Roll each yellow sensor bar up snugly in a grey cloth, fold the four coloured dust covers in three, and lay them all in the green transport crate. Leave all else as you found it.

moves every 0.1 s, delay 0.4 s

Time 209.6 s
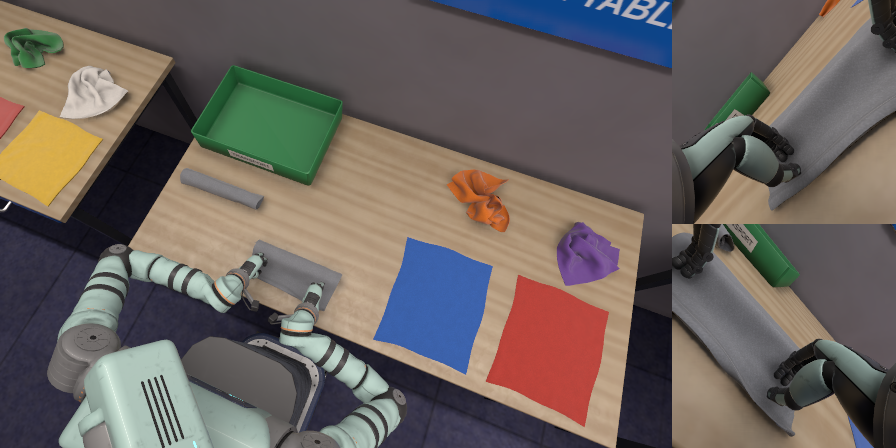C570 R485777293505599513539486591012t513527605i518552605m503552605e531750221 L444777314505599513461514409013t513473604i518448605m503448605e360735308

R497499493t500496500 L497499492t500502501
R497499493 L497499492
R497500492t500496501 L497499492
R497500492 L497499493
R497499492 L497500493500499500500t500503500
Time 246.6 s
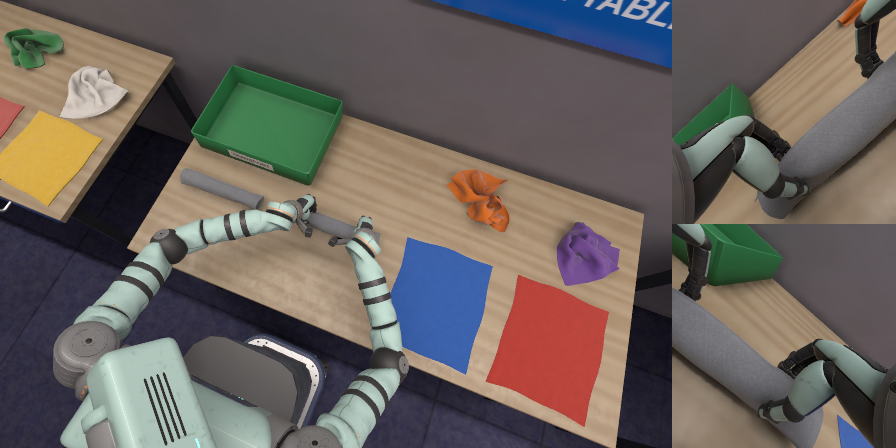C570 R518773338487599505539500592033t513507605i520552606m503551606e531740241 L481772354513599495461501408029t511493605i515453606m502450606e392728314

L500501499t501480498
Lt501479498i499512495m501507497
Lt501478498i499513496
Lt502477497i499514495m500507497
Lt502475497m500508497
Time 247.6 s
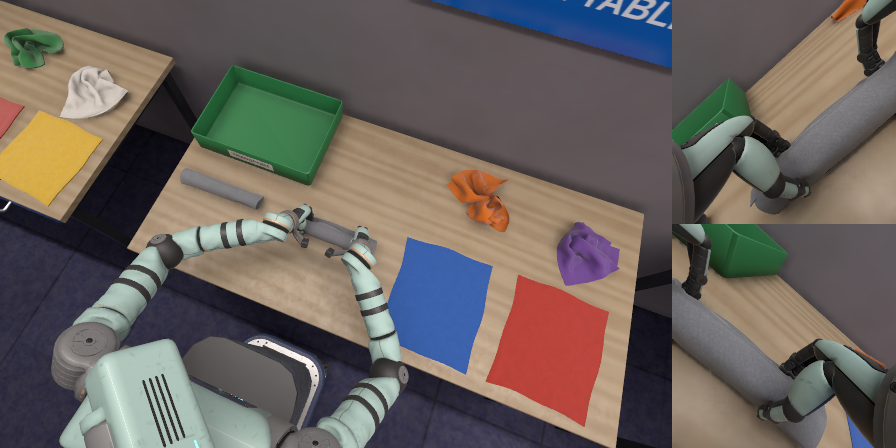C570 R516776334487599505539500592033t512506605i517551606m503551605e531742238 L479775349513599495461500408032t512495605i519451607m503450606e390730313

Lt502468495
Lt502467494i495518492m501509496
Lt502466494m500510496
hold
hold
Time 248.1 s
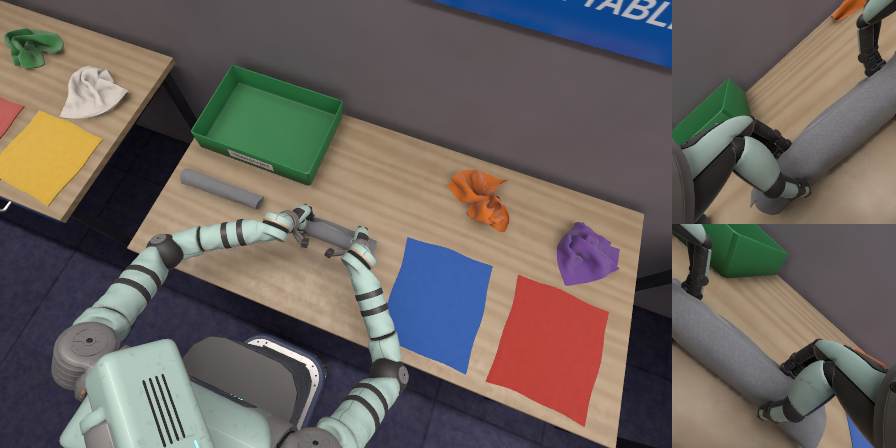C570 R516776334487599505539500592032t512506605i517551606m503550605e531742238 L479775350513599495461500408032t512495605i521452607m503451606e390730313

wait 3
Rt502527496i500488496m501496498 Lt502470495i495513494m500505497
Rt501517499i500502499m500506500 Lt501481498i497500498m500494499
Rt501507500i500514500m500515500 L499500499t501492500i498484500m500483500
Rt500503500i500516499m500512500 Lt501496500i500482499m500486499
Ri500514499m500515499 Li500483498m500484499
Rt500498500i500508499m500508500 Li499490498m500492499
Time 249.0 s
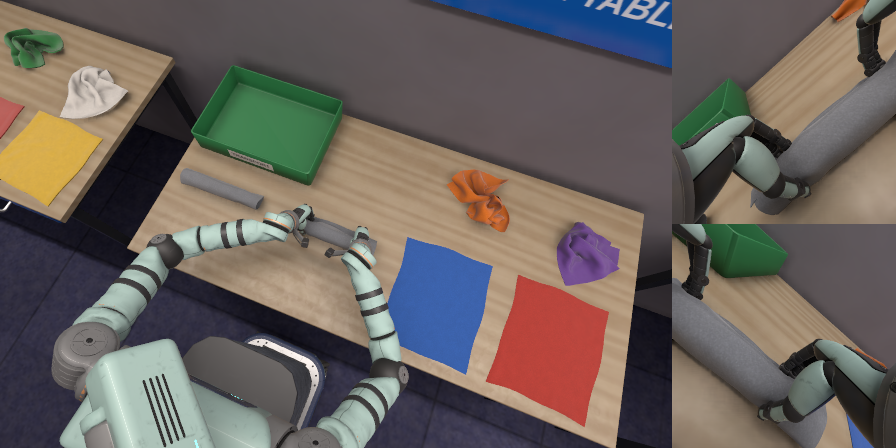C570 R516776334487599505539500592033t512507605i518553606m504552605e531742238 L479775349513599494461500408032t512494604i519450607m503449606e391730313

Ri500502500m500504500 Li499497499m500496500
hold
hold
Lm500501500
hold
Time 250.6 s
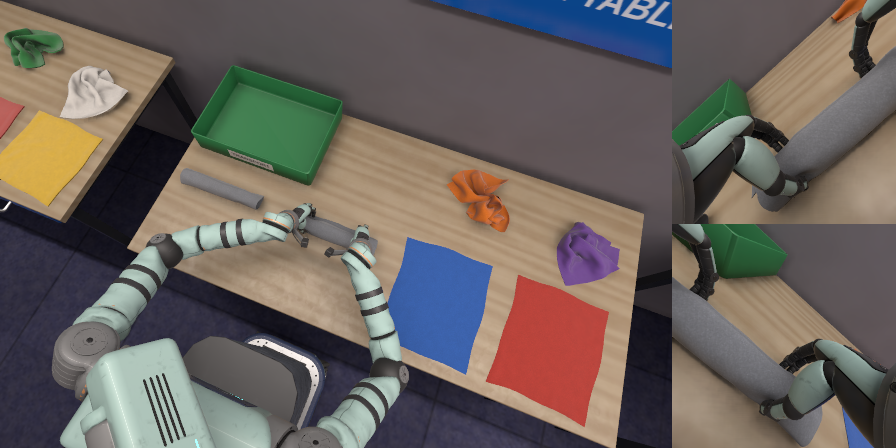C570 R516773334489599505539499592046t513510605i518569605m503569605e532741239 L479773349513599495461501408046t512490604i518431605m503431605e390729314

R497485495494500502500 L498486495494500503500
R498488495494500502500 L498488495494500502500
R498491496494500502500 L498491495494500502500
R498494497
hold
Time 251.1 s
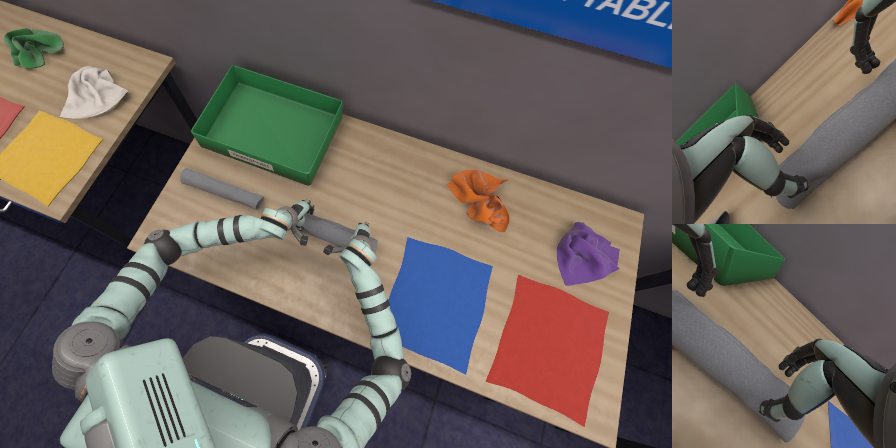C570 R516766332489599501539504592046t513510605i518569605m503569605e533739241 L477766348508599493461497408046t513490604i518431605m503431605e391726316

L499498499
hold
hold
hold
hold
L498499500
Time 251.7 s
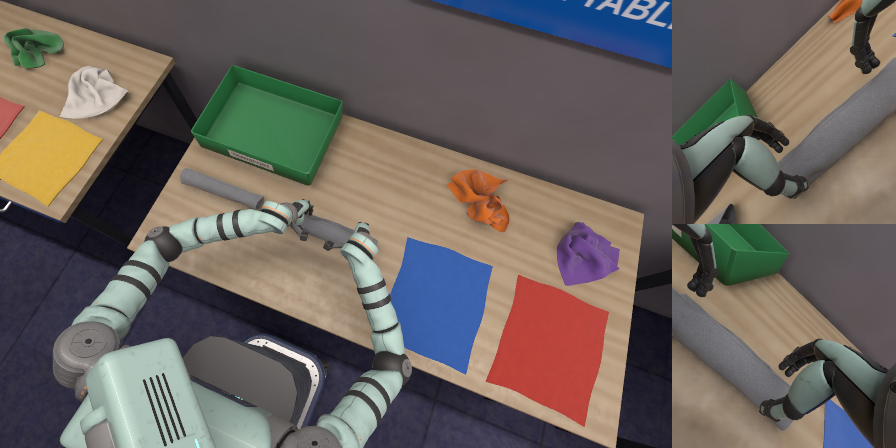C570 R515763331487599494539510592046t513510605i518569605m503569605e533737243 L477763347506599486461490409046t513490604i518431605m503431605e392724316

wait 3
R498501497496500500500t500506500i500494500m500495500 L499500496497500504500t500495500i500506500m500505500
R497503495492500500500i500490500 L499502494495500506500i500510500m500510500
R498501497494500499500i500495500m500495500 L499501495496500504500i500505500m500505500
Rt500505500i500494500m500495500 Lt500496500i500504500m500505500
Rt500504500m500495500 Lt500496500i500503500m500503500
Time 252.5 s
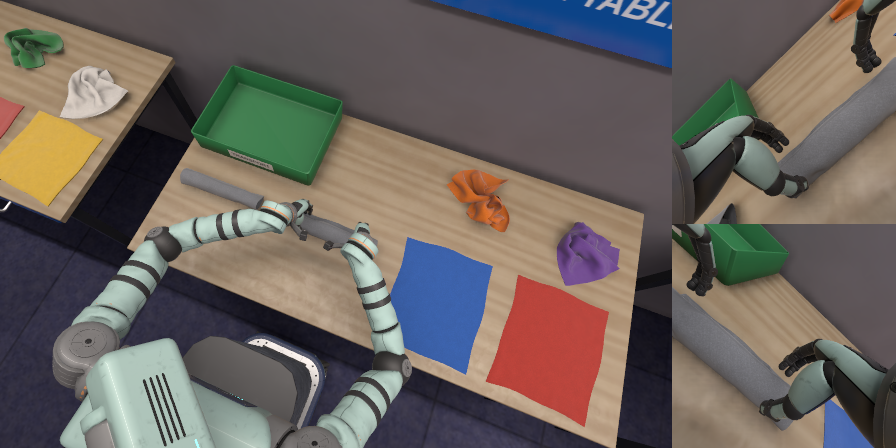C570 R515763331487599494539510592046t513510605i518569605m503569605e533737243 L477763347506599486461490409046t513490604i518431605m503431605e391725316

R499498498t500504500 Lt500496500
Rt500505499i500496499 Lt500499500i500499500m501500500
Rt500502500i500500499m500499500 Lt500494499i500503500m500502500
Ri500501500 L500499500t500498500i500501500m500501500
R500499500 L500500501t500495499i500503500
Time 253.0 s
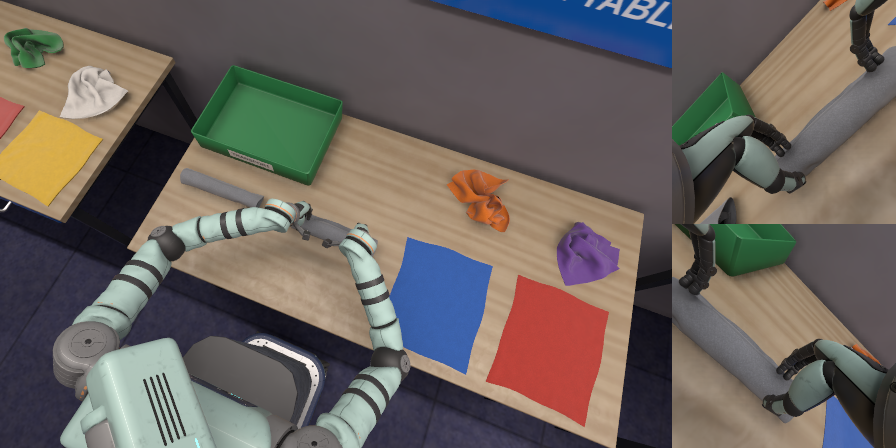C570 R515764330487598487539517591029t513518605i518559606m503560605e532736245 L476764345500598481462482409031t513483605i518440605m503440605e394724316

R501500501500500501500 L500500502t500501500i500500501
R501502502 L500501502
R501503503 L501503502501500500500i500499500
R500503502 L500504502
R500504500 L500504501
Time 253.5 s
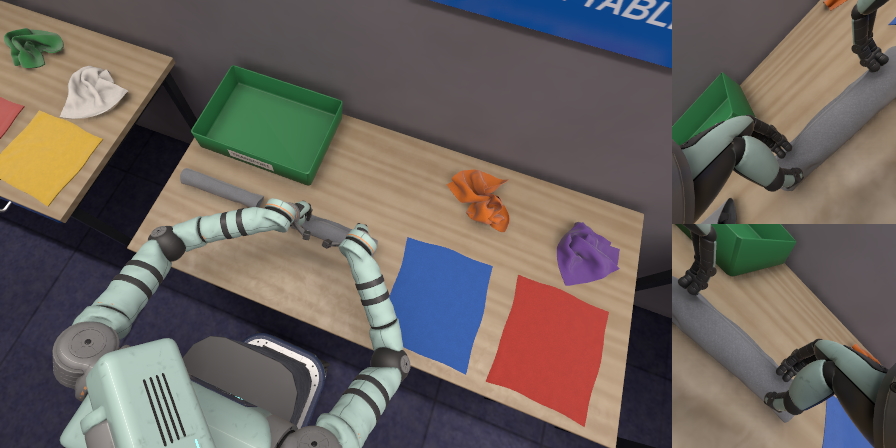C570 R515764330487598487539517591026t513520605i518559605m504559605e532736245 L476764346500598481462482409025t513479604i518442605m503442605e394724316

R499504499 L500504500
R499504499 L499504499
R499504499 L499504499
R499502499 L499503499
R499501499
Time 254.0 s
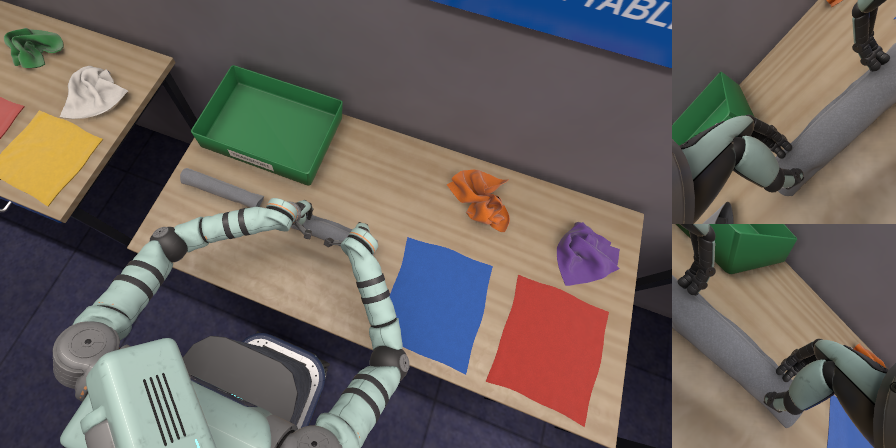C570 R515767331486598487539518591026t513520605i518559605m504559605e531737245 L477767347500598482462483409026t513480604i518441605m503442605e395724316

Lm500499500
Lm500498501
hold
hold
R500502500 L500500500
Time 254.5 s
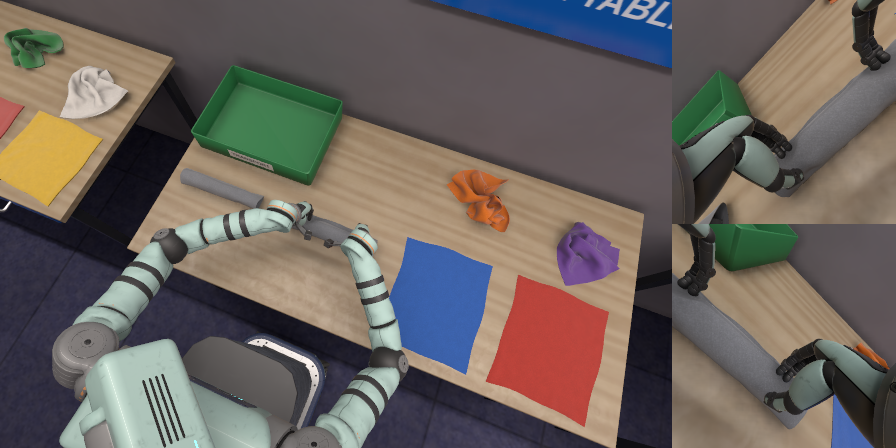C570 R515769331487598487539517591026t513520605i518558605m504558605e531737245 L477769347500598482462483409026t513480604i518441605m504442604e395725315

R500502501499499500500m500501501 L500500501499500500500
R500502502 L501500502
R501503503 L502501503m500497501
R502503504m500503502 L502500504
R502502505i501503501m500504502 L502500505m500496502
R501502505m500505502 L502500506m500496502
R501501504i500501500m500504501 L502499505m500501500
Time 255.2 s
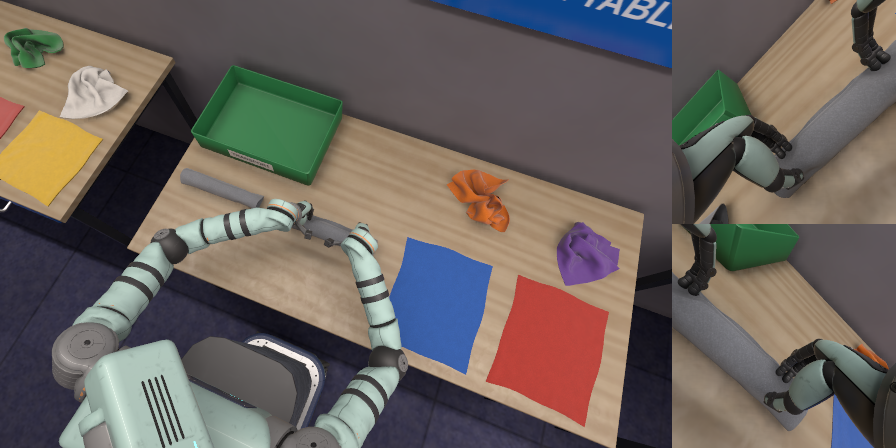C570 R516769332487598487538517591024t513520605i517557605m504556604e531736246 L477769348500598481462483409026t513480604i518441605m504443604e396725315

R501499503 L501498503
R501499503i499499500m500499500 L500498503
R501500504m500498499 L501500504
R501500504 L501501504
R502500504 L501500504
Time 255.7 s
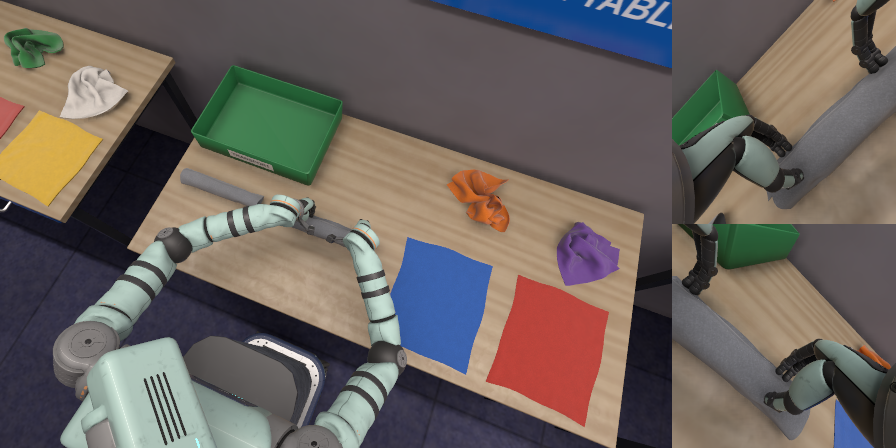C570 R517770335486598486538518591027t513520605i518559606m504560606e530735248 L479770351499598481462482409027t513480604i518441605m504440606e398724315

R502501504 L501500504
R501501504 L502500504
R501501504t500503499 L502500505t500498500
R502501505 L502500505
R502500505t500505499 L502500504
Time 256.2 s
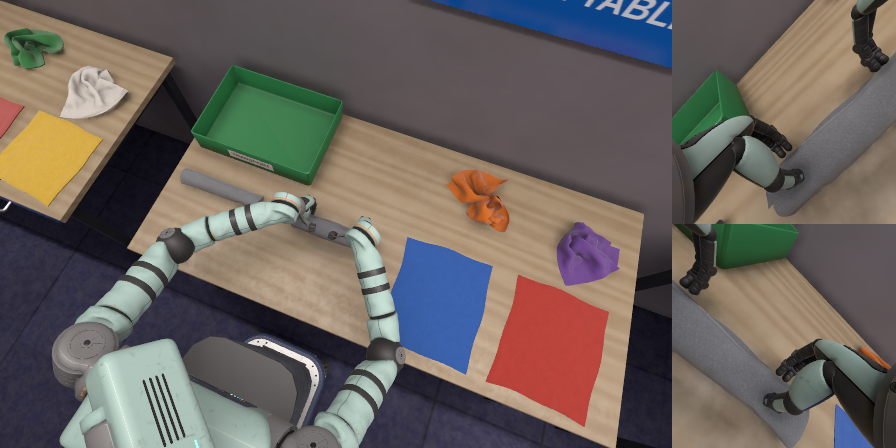C570 R518771337487598486538518591027t513519605i517558606m504559605e529734250 L480771353500598481462482409027t513481604i518441605m504441606e400723315

R502500505 L501499504t500497500
R501500504t500505499 L501499505
R501499504t500506499 L501499505
R502499505 L502499504t500497500
R502499505t500505500 L502499504
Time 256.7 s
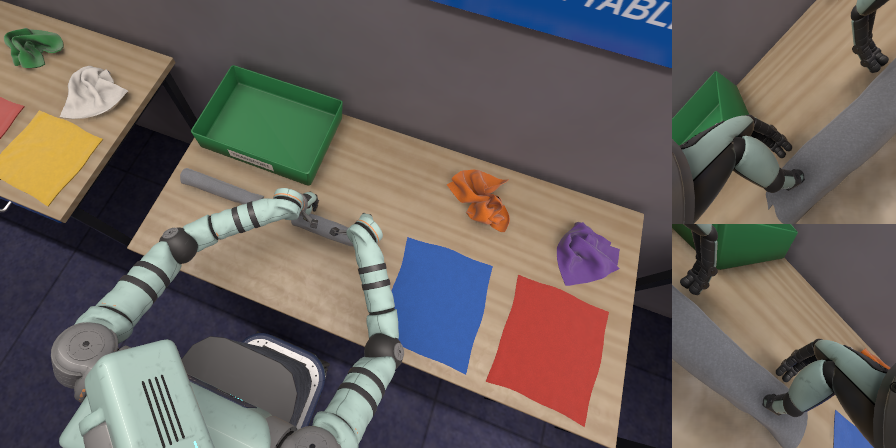C570 R519771340486598486538518591028t513518604i517558606m504559605e528732252 L481771356500598481462482409028t513481604i518441605m504441606e403722315

R501500504 L501499504
R501500504 L501499504
R502500504 L502499505
R501500504t500502500 L502499505
R501501504 L501499504
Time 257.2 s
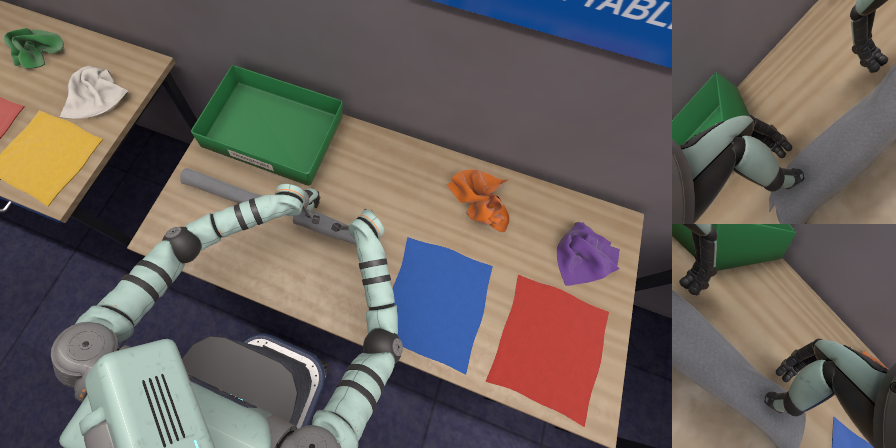C570 R520770343486598486538518591025t513521604i517558606m504559605e527730255 L482770359500598481462482409026t513480605i518441605m504441606e405720315

R501501503 L501499503
R501501501 Lt500501500
R500501500t500501500 L500499500
hold
Lt500501500
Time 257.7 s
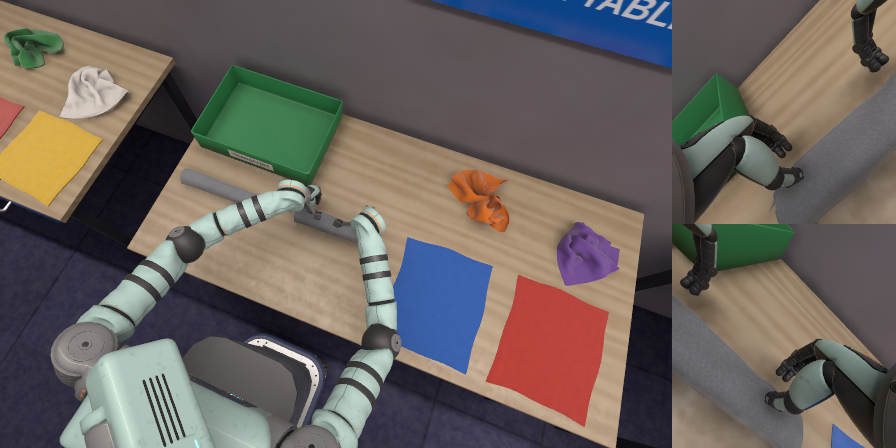C570 R521770346486598486538518591025t512521605i517558606m504559605e526729257 L483771362500598481462482409025t513479605i518441605m504441606e408719314

hold
R500500499 L499497499
R500496499t500500499 L499493499
R499491498501500500500 L499488499
R499487498 L499486499
R499487498501501500500t500499500 L499486499
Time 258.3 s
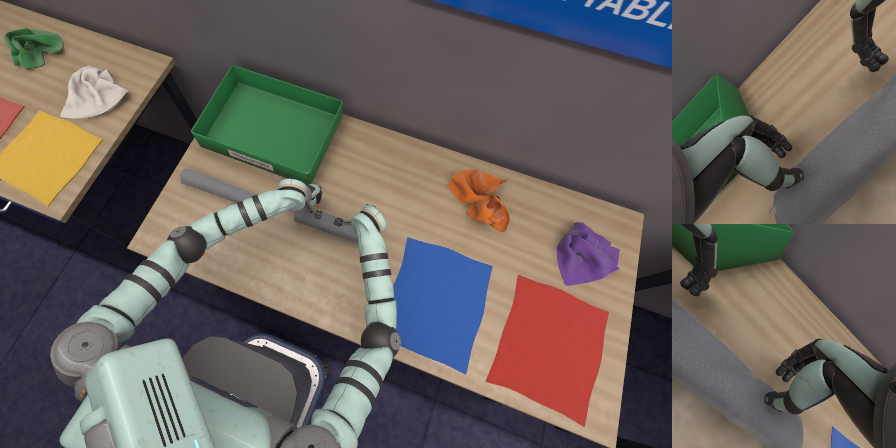C570 R522770346486598486538518591025t513521605i517558606m504559605e526728257 L483771362500598481462482409026t513480605i518441605m504441606e408718314

R499491499 L499491499
Rt500499501
hold
hold
R498492494501499499500 L496493495502500500500
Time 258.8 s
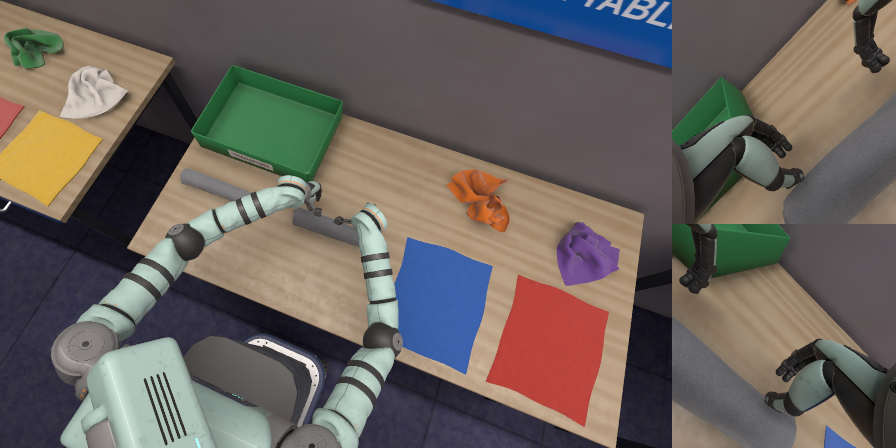C570 R522766346486598487539517591025t513521604i517558606m504559605e527728257 L484765363500598481462482409026t512480605i518441605m504441606e408717315

R498486489502499498500 L492487491503500499500
R496481484503500498500 L489482485503500498500e480501507
R494480479504500498500 L487481481504500498500
R493484476505500498500 L487485478505500498500
R492489474505500498500 L488489476505500498500
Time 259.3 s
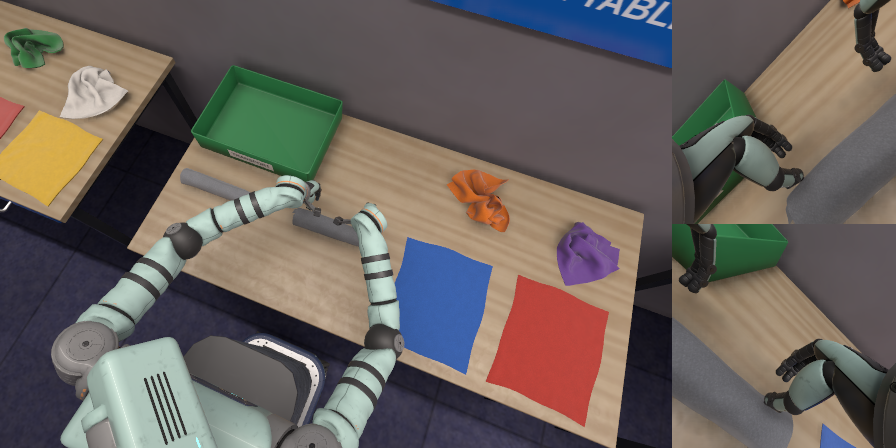C570 R522763344488599489538515591026t512520605i517558606m504559605e529729255 L482763361500599483462485409026t512480605i518441605m504441606e404718316

R491492473505500498500 L488492473505500499500
R489494472504500498500 L488494472504500499500
R489496476503500499500 L490496476503500498500
R490497483503500499500 L493498481503500499500
R495498491 L496499490
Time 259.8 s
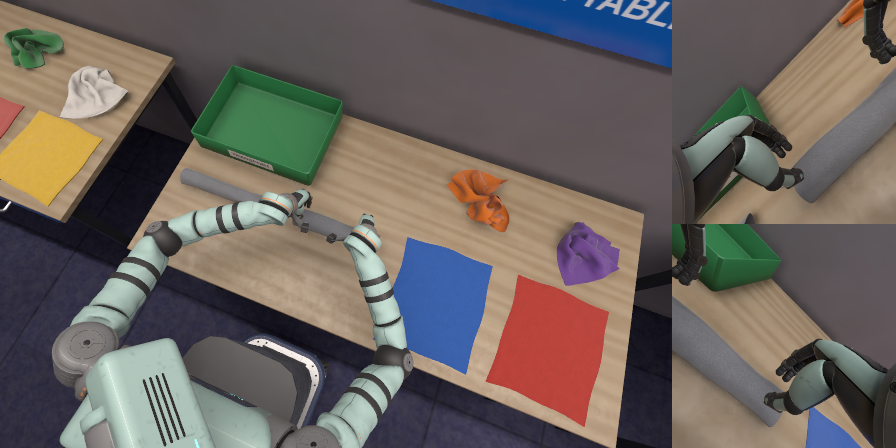C570 R518756332492600499539504592026t512520605i517558606m504559605e534735244 L476756350504600494461496408026t512480605i518441605m504441606e391721318

L499499497
R500499499
hold
hold
B501495500
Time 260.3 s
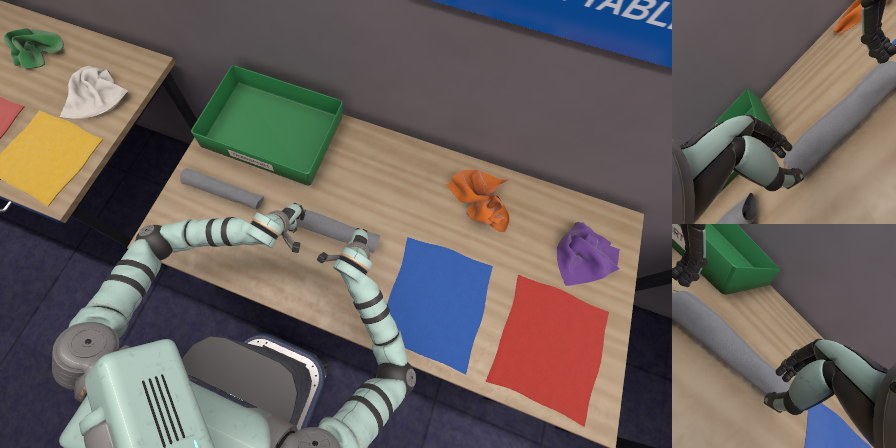C570 R514755325494600503539499592026t512520605i517558606m504559605e535739238 L473755342506600498461501408026t512480605i518441605m504441606e386724317

B502487500
L502499498500500500500 B503478500
B504470500
B505462500
B506454500
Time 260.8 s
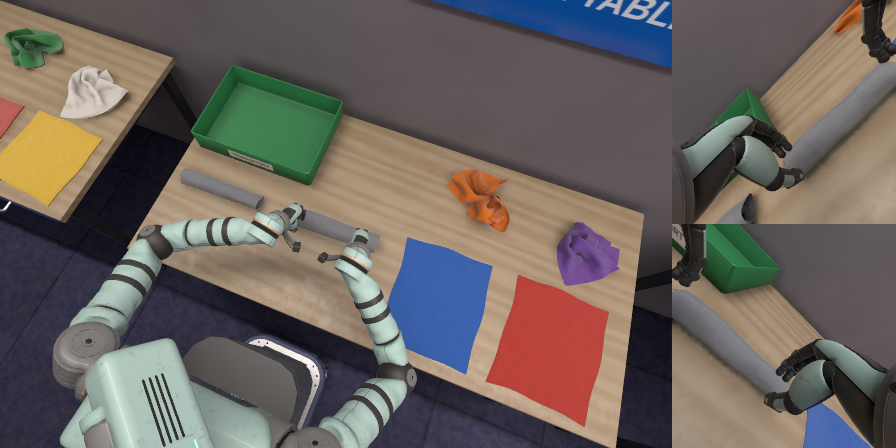C570 R516755324495600503539500592026t512520605i517558606m504559605e538739237 L474755342506600498461500408026t512480605i518441605m504441606e389724317

L500498499 B508447500
B509442499
B509438499
B509435500
B509433500
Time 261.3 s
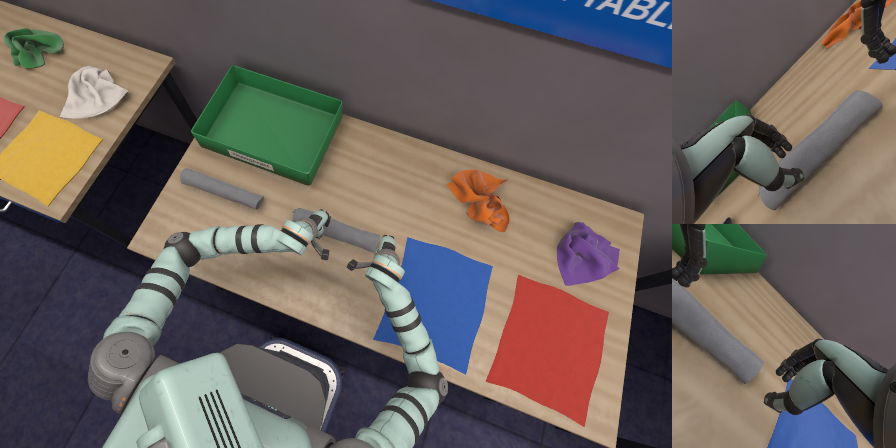C570 R538755318494600503539500592026t512520605i517558606m504559605e560739231 L497755335506600498461500408026t512480605i518441605m504441606e411724311

B509432500
B509433499
B509435499
B509439500
B508443500
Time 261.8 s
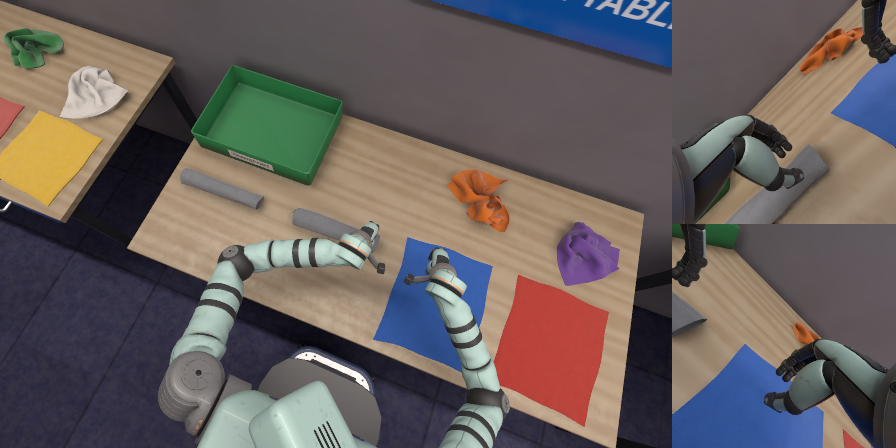C570 R570755309494600503539500592026t513520605i517558606m504559605e588739224 L529755327506600498461500408026t512480605i518441605m504441606e439724303

B507448500
B507455500
B506462500
B504470500
B503479500
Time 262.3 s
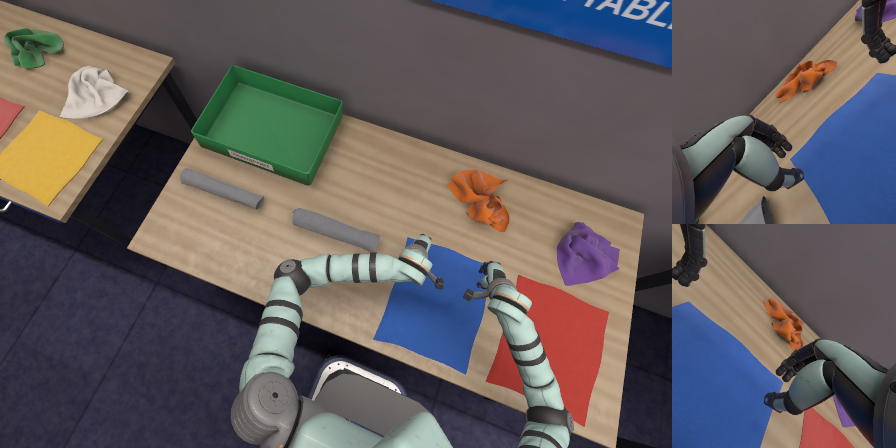C570 R607755300494600503539500592026t512520605i517558606m504559605e627739213 L565755317506600498461500408026t512480605i518441605m504441606e478724293

B502489500
hold
hold
hold
hold
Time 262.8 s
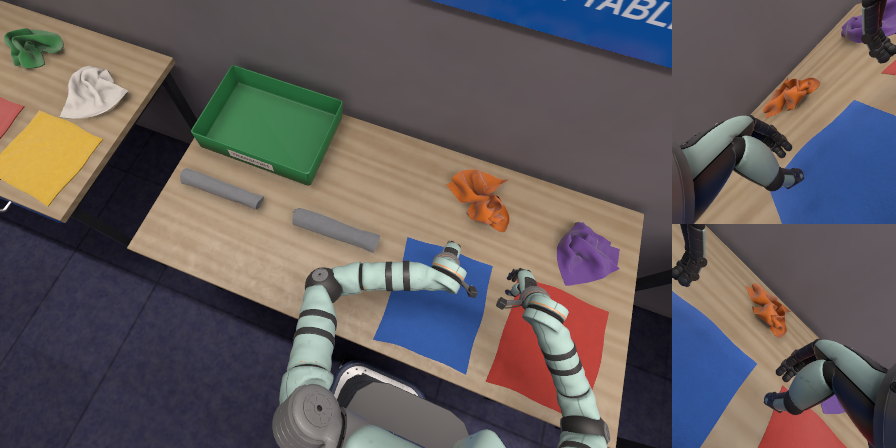C570 R621755296494600503539500592026t512520605i517558606m504559605e640739209 L579755313506600498461500408026t512480605i518441605m504441606e491724289

hold
R496499493t500502500i500498500 L494499493t500499500m500501500
R489498486500500499500t501506499i500495499m500498500 L486499487501500501500t501494499i500503500m500502499
R482499479499500498500t500502500i500499500 L478499481501500502500t500498500i500502500m500502500
R478500474499500498500 L473499476501500503500t500496499m500502499
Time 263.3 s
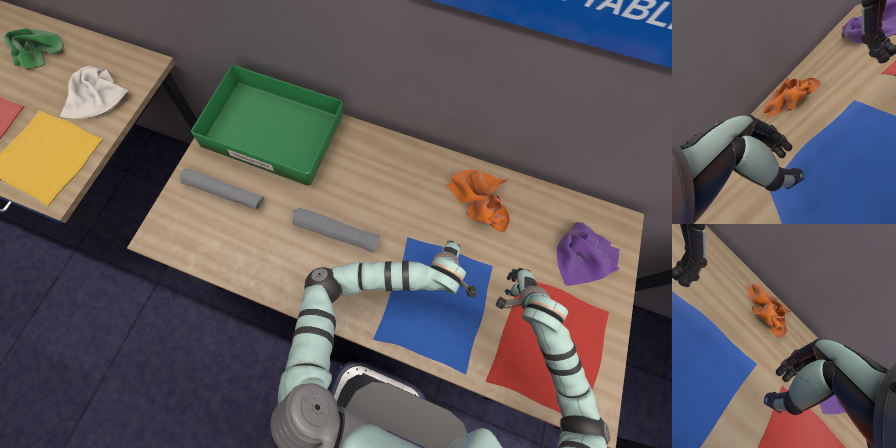C570 R620755296494600503539500592026t512520605i517558606m504559605e641739209 L579755314506600498461500408026t512480605i518441605m504441606e493724289

R477501471499500498500 L472501474t500501500m500501500
R478502471498500498500 L473502473500500502500
R478503471498500498500 L475503473500500503500
R479503471 L476503473
R480503471499500499500 L476504473500500502500
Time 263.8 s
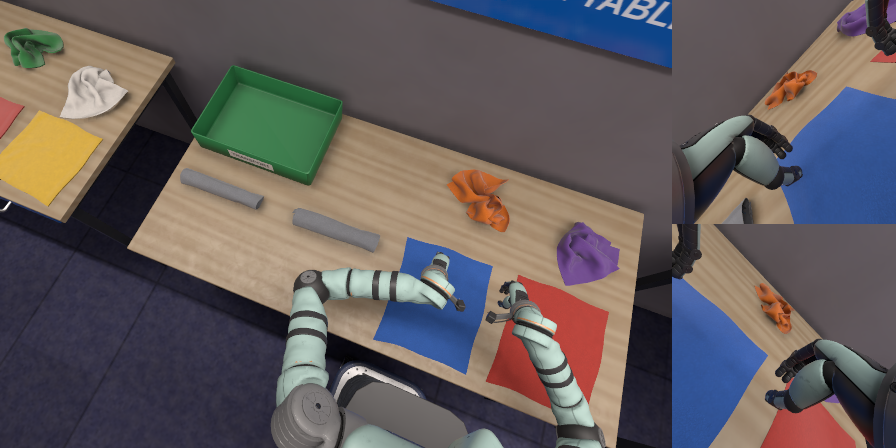C570 R611756284497600502539499592022t513523605i517556606m504557605e639744204 L567756303503600499461501408020t513476604i518443605m504444605e483727288

R479504470 L476504472
R480505470 L477505471e484504494
R480506470 L478506471
R481509470e489511483 L479508471
R482510471e492509482 L480509472
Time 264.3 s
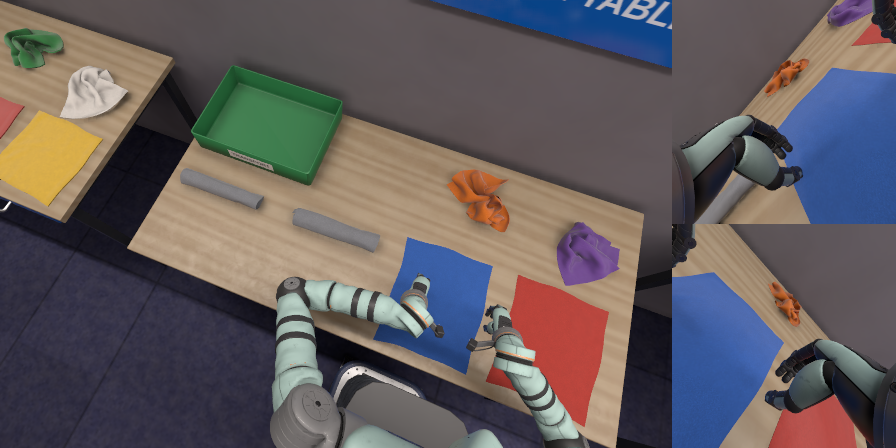C570 R600758269500600501539499592022t513522605i517557606m504557605e633751197 L553758289501600500461501408022t513477604i518443605m504444605e473731284

R486509475e493508484 L484509476
R489508480e495505486 L489508480
R490508483e496504488 L494507481500502500500e494538461
R491506485e497502489 L498505481500503499500e500572413
R493505486e498502491 L495504485500500499500e512574380
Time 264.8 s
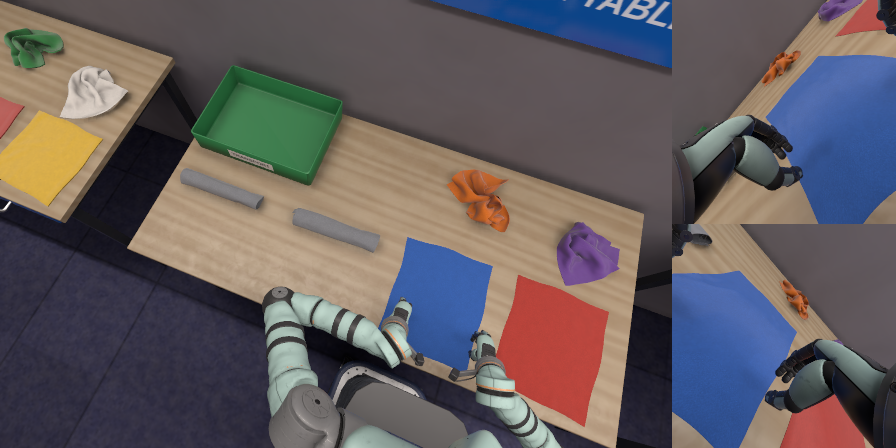C570 R591763255500600501539499592022t513522605i517557606m504557605e629756189 L543763275501600500461501408022t513477604i518443605m504444605e466734280

R494504487e499501492 L492505489e527552369
R496503491e500501495 L489505495502497502500e545527370
Re500500499 L491503500502498503500e547506403
R500500499
hold
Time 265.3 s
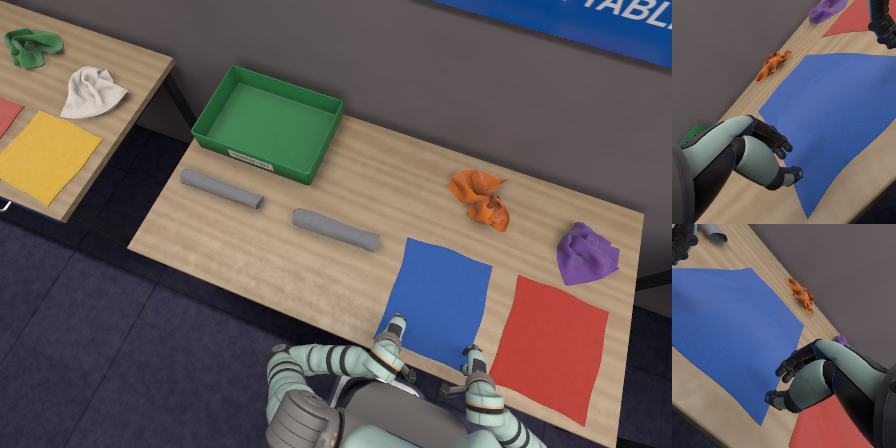C570 R586767246500600501539500592022t513522605i517557606m504557605e627759181 L540767266502600498459499409022t513477604i518443605m504444605e469764231

hold
hold
R499501500 L499500498
R500504501 L499503497e488500505
R500507502 L499507498501499500500e482500509
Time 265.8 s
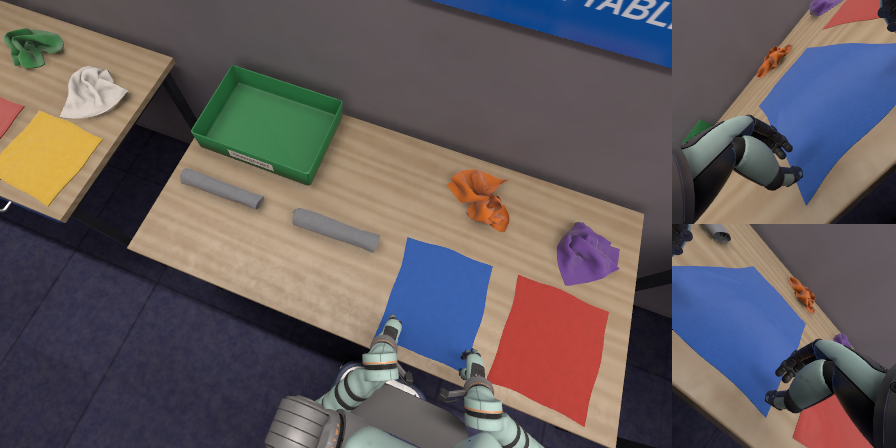C570 R586768245500600500539500592022t513522605i517557606m504557605e627759180 L537768266500600499460499408022t513477604i518443605m504444605e481766207

R500509503 L498510499e481500509
R500510502 L498510498e482499508
R499509501 L498510498e483498508
R499509500 L499510499
R500510499500500500500 L499510499
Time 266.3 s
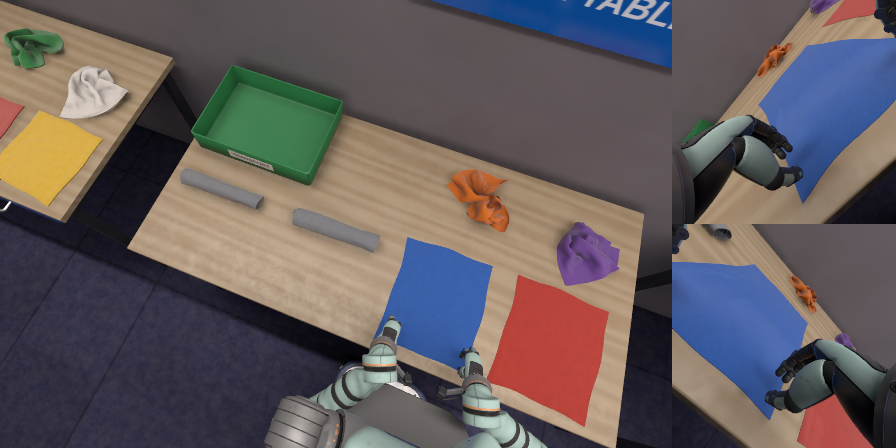C570 R586771246500600500539500592022t513522605i517557606m504557605e630757181 L537771265500600501461500408022t513477604i518443605m504444605e474766210

R500508499 L500507499
R499505499 L500505499
hold
L499500500
Rt500499500i501500500
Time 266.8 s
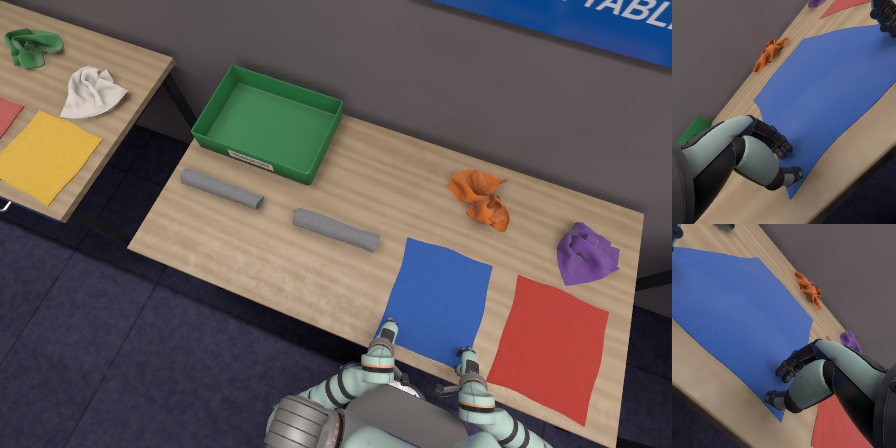C570 R586777246500600500539500592022t513522605i517557606m504557605e633755180 L537777265500600501461500408022t513477604i518443605m504444605e468765212

hold
R500501500t500502500i500496500m500497500 Lt499499500i500502500m500502500
R500500501t500505500i500494500m500495500 L500499501t499496500i500504500m500505500
R500500501 L500500502i500504500
R500501501t500505500i500494500m500495500 L501501502i500505500m500505500
R501501502t500505500i500494500m500495500 L501501502t500496500i500505500m500505500
R501501502t500505500i500493500m500495500 Li500505500m500505500
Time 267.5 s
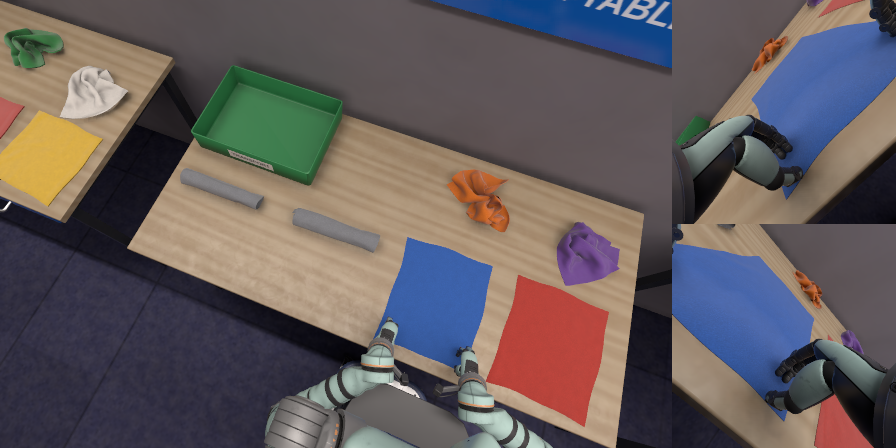C570 R586778246500600500539500592020t513522605i518555606m504555605e633755181 L537778265500600501461500408021t513477604i518444605m504445605e467765212

R501501502t500506500i500493500m500495500 L500501502t500496500i500505500m500505500
R501501502t500502499i500492499m500495500 L501501503t500495500i500505500m500505500
R501501502i500492498m500495500 L501501503t500494500i500506500m500505500
R501501502m500495500 L501501502t500499500i500506500m500505500
R501501502m500495500 L500502502i500507499m500505500
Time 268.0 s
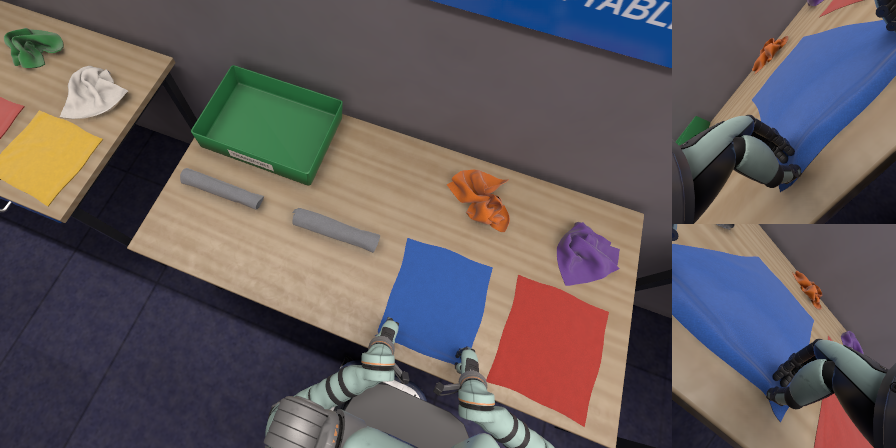C570 R586777247500600500539500592009t513527605i518548606m504549605e633755181 L537778266500600501461500408011t512474604i518450605m504451605e468765213

R501501502m500495500 Li500508498m500505500
Rt501504499i500498499m500500499 L500501501t501490498i499506498m500501499
Rt501511497i499494497m500499498 Lt501483496i499507497m500502498
Rt502517495i498491496m500497498 Lt502478493i498509496m500504497
Rt502517494i498491496m500496498 L499501500
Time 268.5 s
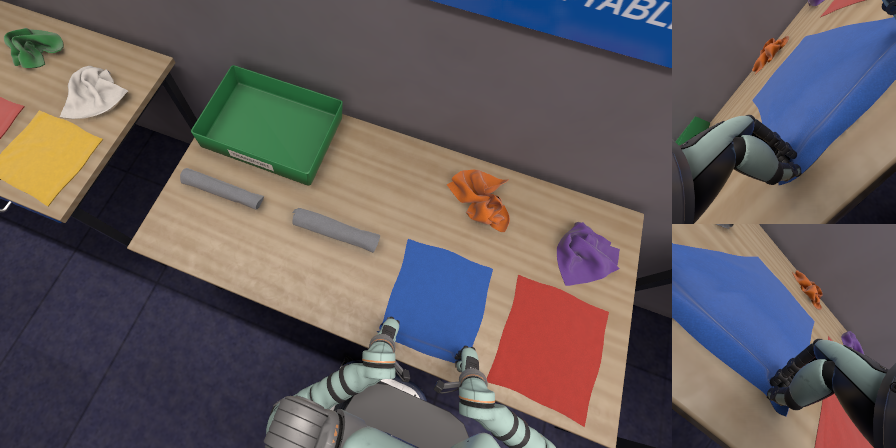C570 R587778249500600500539500592000t512527605i518539604m504541605e634755182 L538778267500600500461500408004t513474605i518456606m504459606e469765214

hold
Lm501506497
Lt501483493
Rm501495498
hold
